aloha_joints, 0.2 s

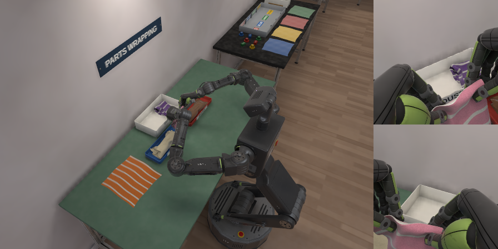R joints 98 40 -87 108 61 -53 84, 549 -30 211, 13 51 -85, 98 4 18, 0, tips 15 37 126, 21 53 126, 4 51 127, -13 47 122, -28 49 110. L joints 84 36 -67 108 56 -71 73, 546 40 211, 14 -41 -90, -98 5 -18, 0, tips 15 -36 125, 21 -50 125, 4 -47 126, -13 -47 122, -28 -49 109. Torso joints 345. Base. Camera -160 1021 1407, 37 -58 -73, -85 -53 -1
[1.464, 0.633, -1.164, 1.881, 0.978, -1.242, 1.277, 0.00, 0.015, -0.036, 0.125, 0.021, -0.050, 0.125, 0.004, -0.047, 0.126, -0.013, -0.047, 0.122, -0.028, -0.049, 0.109, 1.704, 0.704, -1.514, 1.879, 1.063, -0.923, 1.472, 0.00, 0.015, 0.037, 0.126, 0.021, 0.053, 0.126, 0.004, 0.051, 0.127, -0.013, 0.047, 0.122, -0.028, 0.049, 0.110, 0.345, 0.000, 0.000, 0.000]

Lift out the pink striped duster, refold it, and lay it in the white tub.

[1.464, 0.600, -1.187, 1.803, 0.947, -1.214, 1.235, 0.00, 0.017, -0.058, 0.118, 0.020, -0.037, 0.121, 0.005, -0.041, 0.123, -0.013, -0.048, 0.122, -0.028, -0.049, 0.109, 1.691, 0.670, -1.531, 1.794, 1.049, -0.890, 1.428, 0.00, 0.017, 0.061, 0.117, 0.020, 0.040, 0.121, 0.005, 0.042, 0.122, -0.013, 0.047, 0.122, -0.028, 0.050, 0.110, 0.346, 0.000, 0.000, 0.000]
